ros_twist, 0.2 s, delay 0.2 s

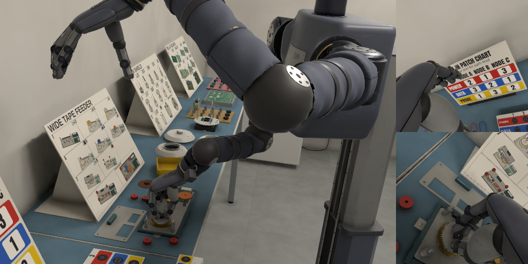R 411 -49 38, 0 0 -100, 96 -29 0, 9, tips 15 34 124, 24 58 126, 6 59 125, -10 42 58, -22 41 52. L 560 254 503, 0 0 -100, -100 0 0, 96, tips 15 12 123, 21 -106 124, 4 -106 125, -13 -107 122, -28 -104 102. Base. Camera 475 1068 699, -12 -93 -35, -99 10 7

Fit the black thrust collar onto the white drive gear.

right_twist: {linear: {x: -0.002, y: -0.016, z: 0.070}, angular: {x: 0.00, y: 0.00, z: -0.02}}
right_gripper: {position: 0.038}
right_thumb: {thumb_x: 0.000, thumb_y: -0.066, thumb_z: 0.000}
right_index: {index_x: 0.000, index_y: 0.072, index_z: 0.000}
right_middle: {middle_x: 0.000, middle_y: 0.063, middle_z: 0.005}
right_ring: {ring_x: 0.001, ring_y: -0.007, ring_z: 0.023}
right_little: {little_x: -0.001, little_y: 0.000, little_z: 0.012}
left_twist: {linear: {x: 0.000, y: 0.000, z: 0.000}, angular: {x: 0.00, y: 0.00, z: 0.00}}
left_gripper: {position: 0.096}
left_thumb: {thumb_x: 0.000, thumb_y: 0.000, thumb_z: 0.000}
left_index: {index_x: 0.000, index_y: 0.000, index_z: 0.000}
left_middle: {middle_x: 0.000, middle_y: 0.000, middle_z: 0.000}
left_ring: {ring_x: 0.000, ring_y: 0.000, ring_z: 0.000}
left_little: {little_x: 0.000, little_y: 0.000, little_z: 0.000}
cmd_vel: {linear: {x: 0.000, y: 0.000}, angular: {z: 0.00}}
